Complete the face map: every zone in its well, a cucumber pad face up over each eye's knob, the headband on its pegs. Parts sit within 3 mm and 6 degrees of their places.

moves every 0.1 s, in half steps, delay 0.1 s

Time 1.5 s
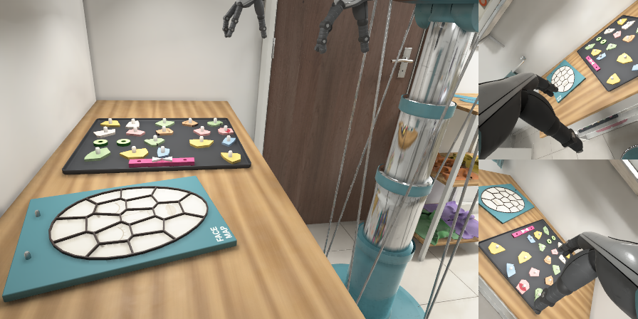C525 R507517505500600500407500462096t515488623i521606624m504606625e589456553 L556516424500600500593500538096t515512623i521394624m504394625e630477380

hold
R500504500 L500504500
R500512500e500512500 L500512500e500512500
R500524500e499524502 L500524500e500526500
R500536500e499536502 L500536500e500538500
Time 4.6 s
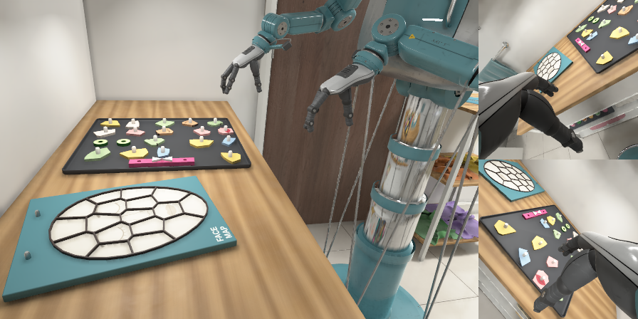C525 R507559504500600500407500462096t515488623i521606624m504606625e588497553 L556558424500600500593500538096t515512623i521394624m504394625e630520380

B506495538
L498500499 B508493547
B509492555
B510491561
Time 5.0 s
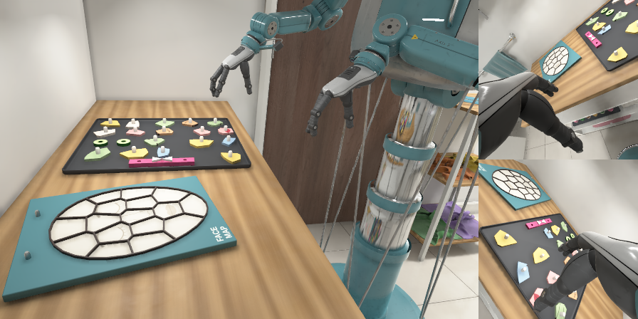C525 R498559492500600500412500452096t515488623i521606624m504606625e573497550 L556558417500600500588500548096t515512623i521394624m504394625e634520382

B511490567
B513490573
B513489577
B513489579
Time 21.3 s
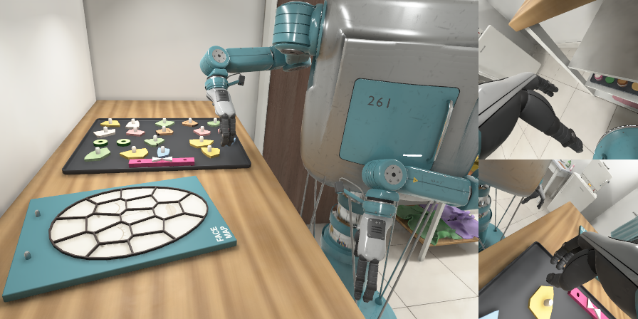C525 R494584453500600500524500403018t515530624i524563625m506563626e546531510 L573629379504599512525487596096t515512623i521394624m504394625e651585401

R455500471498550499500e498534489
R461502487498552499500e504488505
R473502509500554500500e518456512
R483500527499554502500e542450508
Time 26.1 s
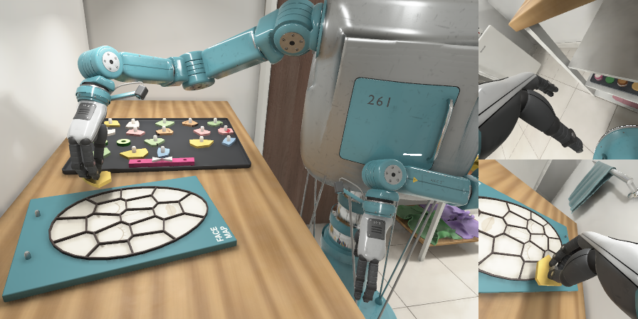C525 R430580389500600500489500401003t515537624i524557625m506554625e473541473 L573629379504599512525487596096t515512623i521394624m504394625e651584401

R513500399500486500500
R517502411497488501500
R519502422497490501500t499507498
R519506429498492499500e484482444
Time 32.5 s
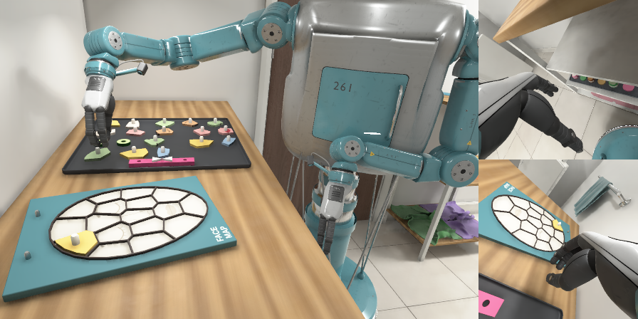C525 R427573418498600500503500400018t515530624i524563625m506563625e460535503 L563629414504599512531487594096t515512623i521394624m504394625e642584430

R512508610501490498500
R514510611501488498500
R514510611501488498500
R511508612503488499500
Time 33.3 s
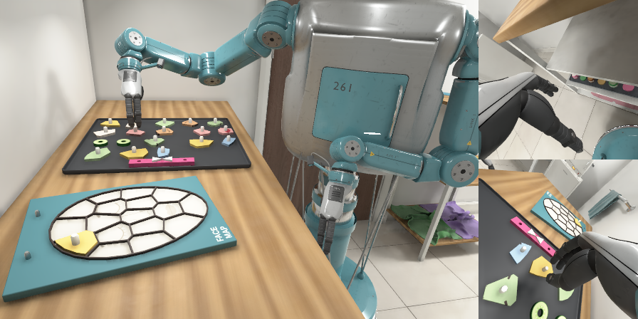C525 R432576464499600500518500402018t515530624i524563625m506563625e481547524 L563629414504599512531487594096t515512623i521394624m504394625e642584430

R511510612501490498500
R512510610501490498500
R514508611501488498500e532466542
R512508610500488500500e529462540
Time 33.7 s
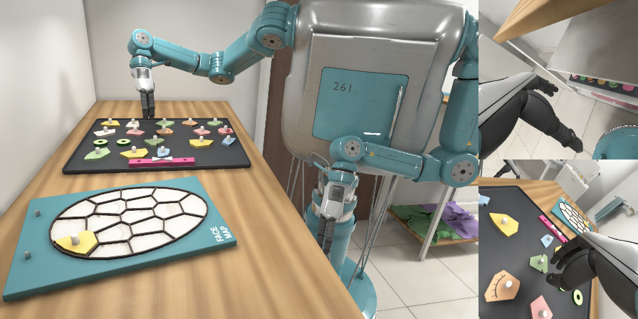C525 R435578487500600500525500403018t515530624i524563625m506563625e490547531 L563629414504599512531487594096t515512623i521394624m504394625e642584430

R512508610502488501500e521468530
R510514602503490499500
R510516592503492499500
R506520568501494498500
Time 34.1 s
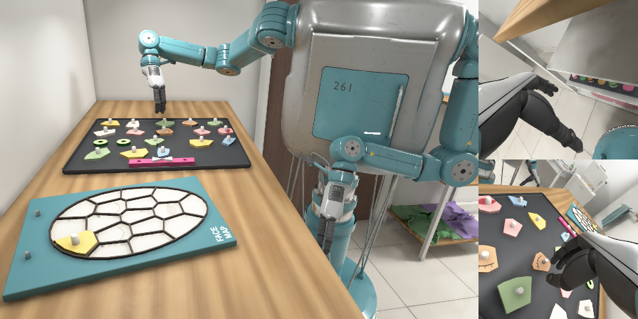C525 R437579507500600499533500405018t515530624i524563625m506563625e495540538 L563629414504599512531487594096t515512623i521394624m504394625e642584430

R505522544501496498500
R501516520
R501506506502498501500
hold
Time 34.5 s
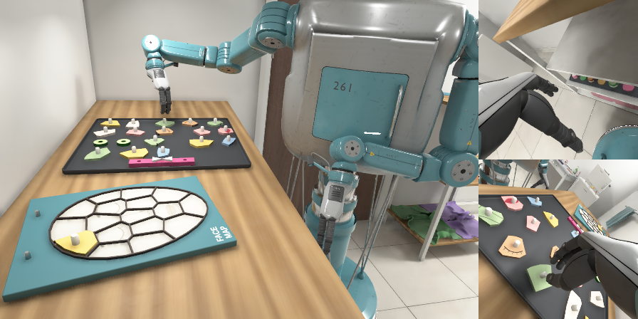C525 R439583520501600500536499407018t515530624i524563625m506563625e495539539 L563629414504599512531487594096t515512623i521394624m504394625e642584430

hold
hold
hold
R500516500
R498530499
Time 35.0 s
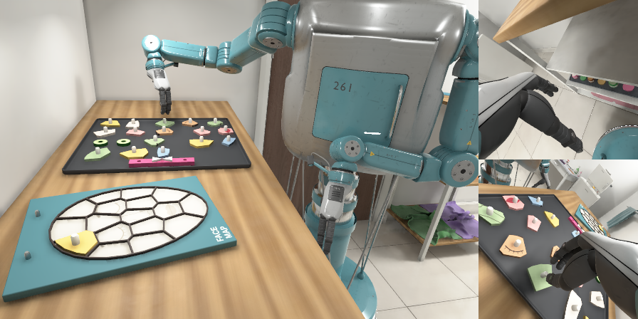C525 R439584520500600500537500407018t515530624i524563625m506563625e495539539 L563629414504599512531487594096t515512623i521394624m504394625e642584430

R498538499
R500536500t500502500i500497500m500498500
R500528500t500504500i500495500m500496500
R500520500m500495500
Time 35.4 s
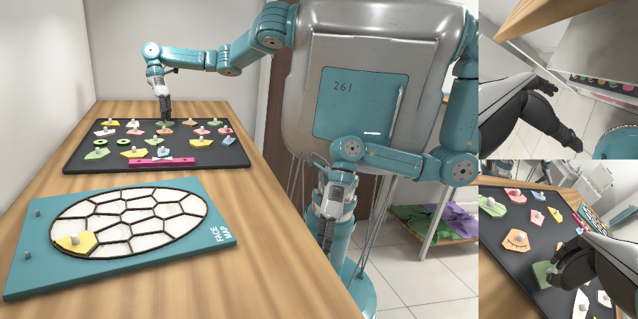C525 R439590520500600500537500407017t515530624i524563625m506563625e495542537 L563629414504599512531487594096t515512623i521394624m504394625e642584430

R500510500t500504500i500495500m500495500
Rt500503500i500495500m500495500
Rt500504500i499495500m500495500
Rt500499500i499494500m500495500
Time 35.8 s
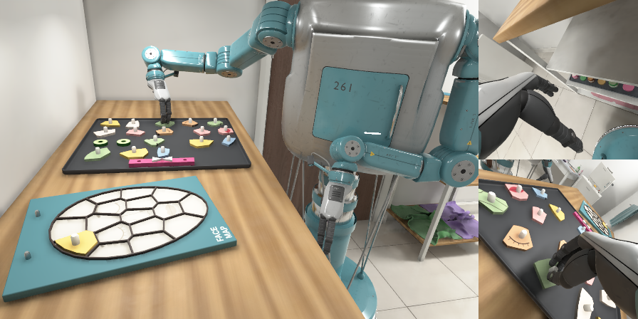C525 R439593520500600500537500407008t515534624i524557626m506557625e495542537 L563629414504599512531487594096t515512623i521394624m504394625e642584430

Rt500501500i499497500m500499500
Rt500505499i499498499m500499499
Rt501509498i499498498m500498498
R499496502
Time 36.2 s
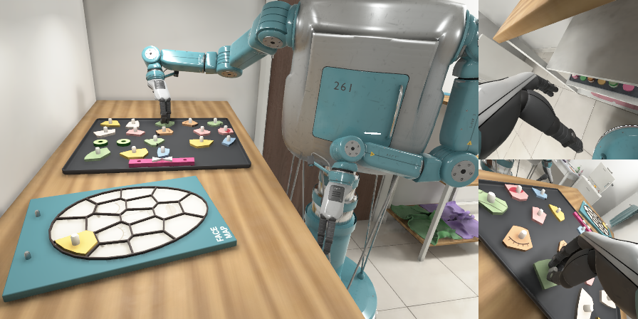C525 R439592520500600500537500407006t515534625i524555626m507555626e495542537 L563629414504599512531487594096t515512623i521394624m504394625e642584430

R500478500i499495499m500496499
R494458487500506500500t500507498
R487442465500516500500m499496498
R476446437500528500500
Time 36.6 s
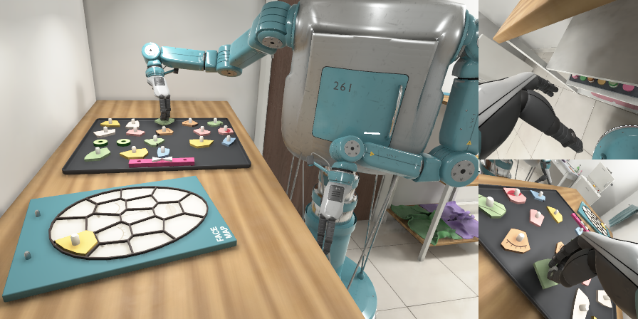C525 R438588519500600500535500406004t515536624i524555626m507554626e495541538 L563629414504599512531487594096t515512623i521394624m504394625e642584430

R470464414500538500500
R468482398498544499500
R467494393497546501500
R469500392499546502500e492522483
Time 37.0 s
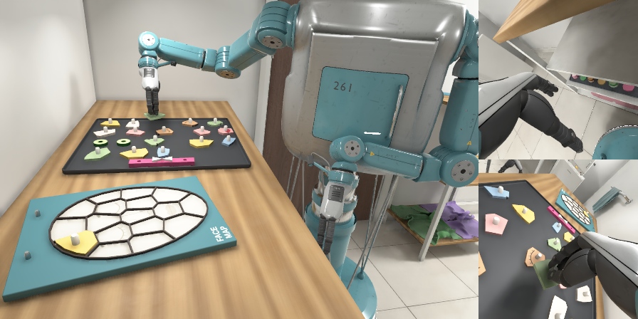C525 R432580503500600501511501401004t515536624i524555626m506554625e494544536 L563629414504599512531487594096t515512623i521394624m504394625e642584430

R472500392500548500500
R474500388498548499500
R476500389497548501500
R479500389499548502500
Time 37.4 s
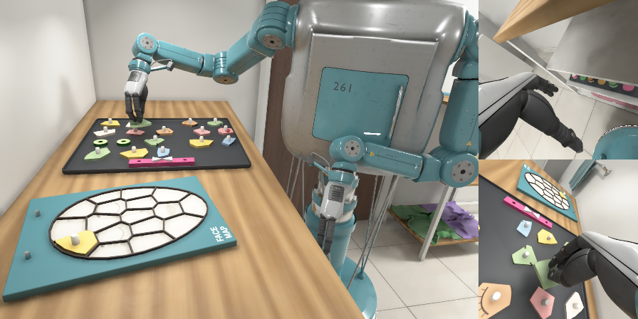C525 R426580480501600501477501403004t515536624i524554626m506554625e491548532 L563629414504599512531487594096t515512623i521394624m504394625e642584430

R482500388499548502500
R484500388499548502500
R487500387499548502500
R490500386500548500500
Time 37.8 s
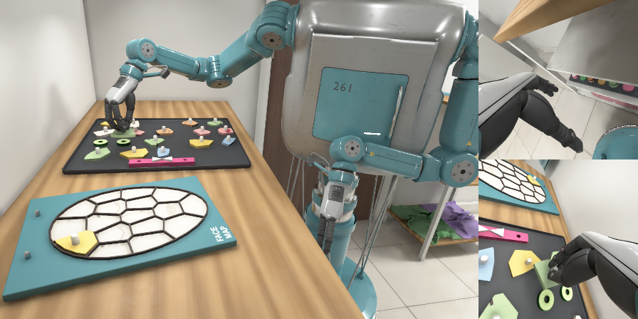C525 R423580460501600500450501414004t515536624i524554626m506554625e484550525 L563629414504599512531487594096t515512623i521394624m504394625e642584430

R493500389500548500500
R496500388499548502500
R499500387497548501500
R499500390497548501500e442486401
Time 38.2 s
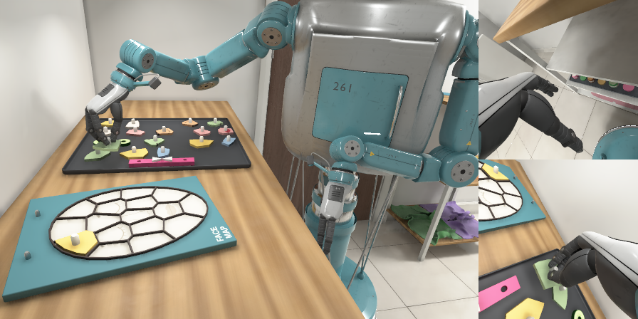C525 R421580434500600501421501439004t515536624i524554626m506554625e472549511 L563629414504599512531487594096t515512623i521394624m504394625e642584430

R502500397500546500500e454490394
R505500403500544500500
R508500403497542501500
R509500397497542501500i499496498m500498499
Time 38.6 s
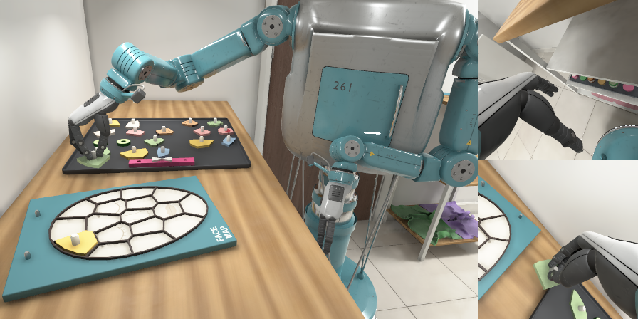C525 R421580412500600501405501469004t515536624i524554626m506554625e462547489 L563629414504599512531487594096t515512623i521394624m504394625e642584430

R514500390498544499500
R516498387500544500500
R519498386499544502500
R522500388499544502500
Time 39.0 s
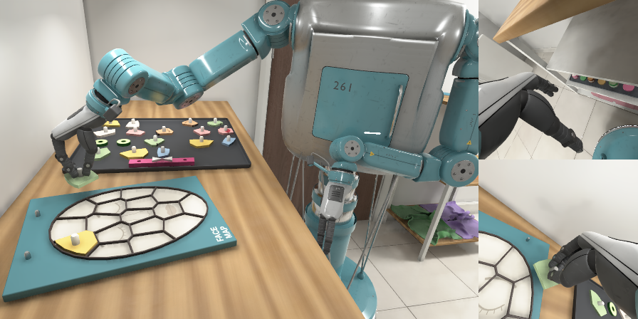C525 R423581390501600501400501501004t515536624i524555626m506554625e465551459 L563629414504599512531487594096t515512623i521394624m504394625e642584430

R523506398499542502500
R521514409499536502500
R515522436499526502500
R510528462497514501500
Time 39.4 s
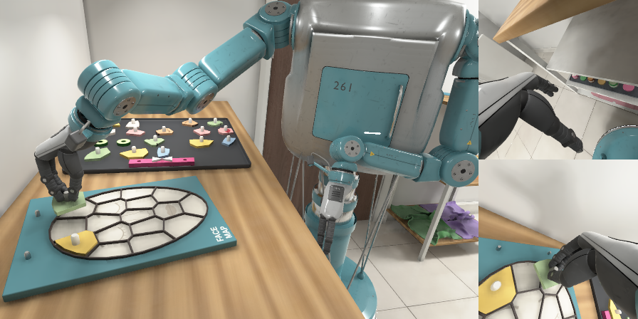C525 R427582369500600501405500530004t515536624i524555626m506554625e477543429 L563629414504599512531487594096t515512623i521394624m504394625e642584430

R504522483498506499500
hold
hold
hold
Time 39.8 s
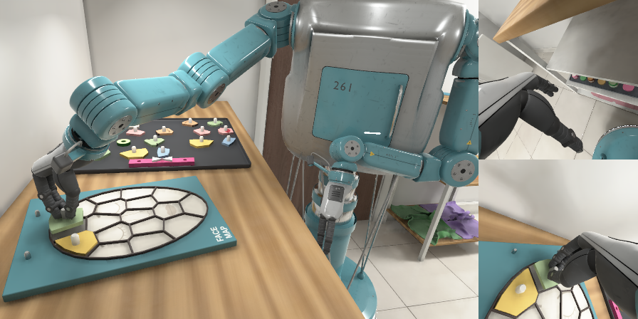C525 R428586364500600500407500537004t515536624i524555626m506554625e482538422 L563629414504599512531487594096t515512623i521394624m504394625e642584430

hold
R500504500
R500506500500502500500
R502510501500504500500
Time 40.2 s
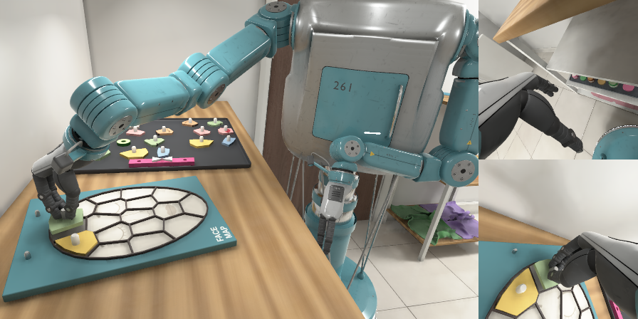C525 R428586364500600500407500537004t515536624i524555626m506554625e482538422 L563629414504599512531487594096t515512623i521394624m504394625e642584430

R503510499
R503510499500502500500
R500510500
R500508500
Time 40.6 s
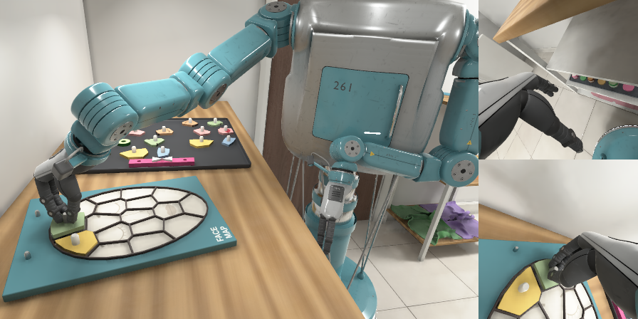C525 R429588364500600500408500539004t515536624i524555626m506554625e483538421 L563629414504599512531487594096t515512623i521394624m504394625e642584430

R500508500
R500508500
hold
R500502500
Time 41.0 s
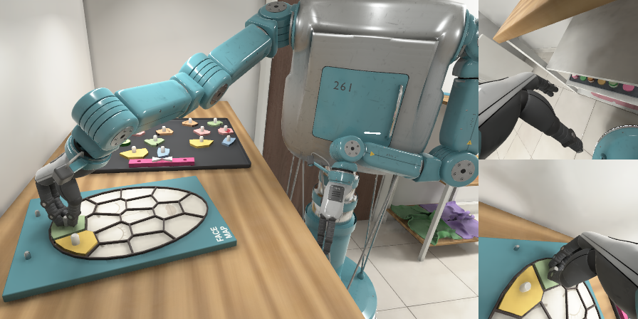C525 R429590364500600500408500539004t515536624i524555626m506554625e483538421 L563629414504599512531487594096t515512623i521394624m504394625e642584430

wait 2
Rt500504499i500498499m500498500
R500500500t500501500i500499500m500499500
Rt500499500i500501500m500501500
Rt500498500i500502500m500502500
R500500500t500498500i500503500m500503500
R500494500t500497500i500503500m500503500
R500474500t500494500i499507500m500507500
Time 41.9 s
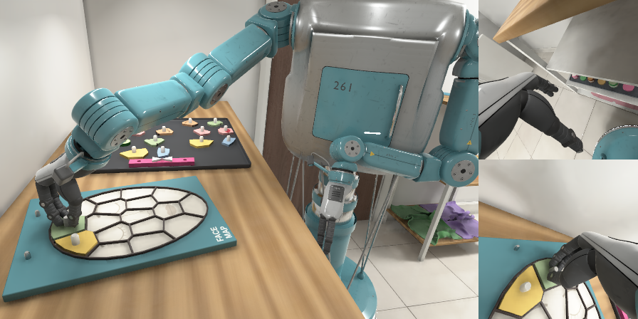C525 R429590364500600500408500539008t515534625i524557626m506556626e483538421 L563629414504599512531487594096t515512623i521394624m504394625e642584430

R498456506t501497500i500506500
R490458530500492500500
R484470559500484500500i500501500
R479480581500476500500
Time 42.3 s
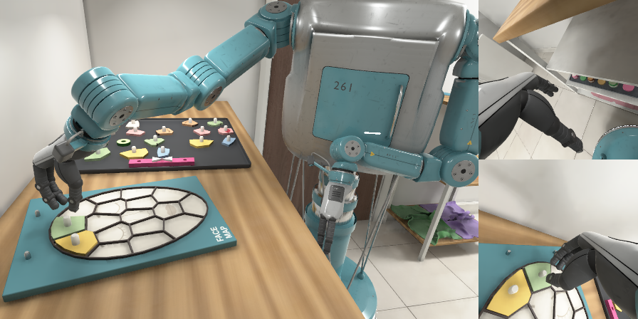C525 R428582368500600500407500536019t515530625i524563626m506563626e480540425 L563629414504599512531487594096t515512623i521394624m504394625e642584430

R478488597500472500500e440548623
R477496606500470500500
R476500608501468498500
R473500609501468498500
